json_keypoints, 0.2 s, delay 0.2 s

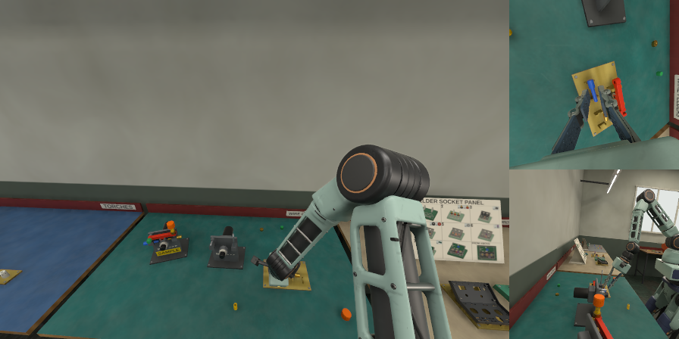R 460 157 66, 44 6 -90, 89 13 44, 22. Base. Camera 10 153 769, 88 18 -44, 20 -98 0
{"arm": {"points": [407.1, 149.8, 173.6, 441.2, 154.3, 56.8, 478.1, 159.5, 75.2]}, "base": [0.0, 0.0, 0.000]}

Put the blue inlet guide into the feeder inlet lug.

{"arm": {"points": [411.1, 150.9, 158.3, 445.4, 155.3, 41.6, 482.3, 160.7, 60.0]}, "base": [0.1, 0.0, 0.000]}
